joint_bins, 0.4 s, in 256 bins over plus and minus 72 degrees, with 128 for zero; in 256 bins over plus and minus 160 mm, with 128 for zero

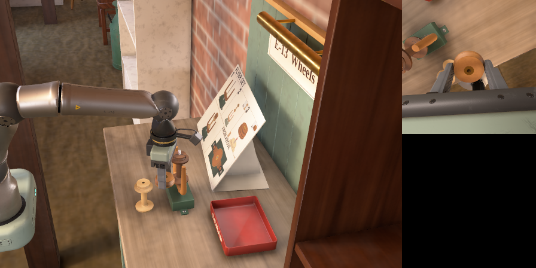R joints 64 34 60 82 -30 80 -159, 530 -229 187, 0 0 -100, -40 -92 0, 52. Torso joints 444. Camera 349 -1200 957, 23 81 -54, 97 -26 3

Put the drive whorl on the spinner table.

130 132 118 143 126 108 147 92 128
